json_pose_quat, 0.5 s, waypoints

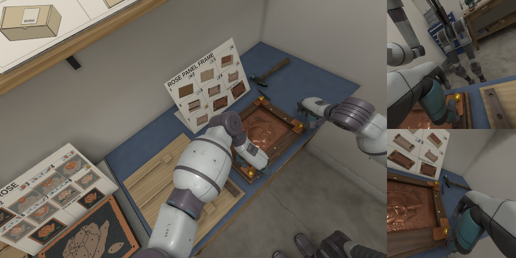R 532 -221 879, 5 -2 -100, 88 -47 6, 18, tips 24 31 133, 25 85 135, 9 55 92. L 489 102 879, -2 -2 -100, 88 47 -3, 18, tips 25 -31 134, 25 -85 135, 9 -55 92. Base. Camera 341 328 1607, 52 -16 -84, -52 -84 -16
{"right": {"position": [0.532, -0.221, 0.879], "rotation": [0.023, 0.858, 0.513, 0.017], "gripper": 0.018, "thumb": [0.024, 0.031, 0.133], "index": [0.025, 0.085, 0.135], "middle": [0.009, 0.055, 0.092]}, "left": {"position": [0.489, 0.102, 0.879], "rotation": [0.007, -0.515, -0.857, 0.013], "gripper": 0.018, "thumb": [0.025, -0.031, 0.134], "index": [0.025, -0.085, 0.135], "middle": [0.009, -0.055, 0.092]}, "base": [0.000, 0.000, 0.000]}

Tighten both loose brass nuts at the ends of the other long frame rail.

{"right": {"position": [0.654, -0.214, 0.899], "rotation": [0.018, 0.751, 0.659, 0.018], "gripper": 0.013, "thumb": [0.024, 0.034, 0.133], "index": [0.025, 0.083, 0.135], "middle": [0.009, 0.055, 0.093]}, "left": {"position": [0.585, 0.067, 0.899], "rotation": [-0.040, -0.264, -0.963, -0.033], "gripper": 0.012, "thumb": [0.024, -0.032, 0.133], "index": [0.026, -0.082, 0.135], "middle": [0.009, -0.054, 0.093]}}
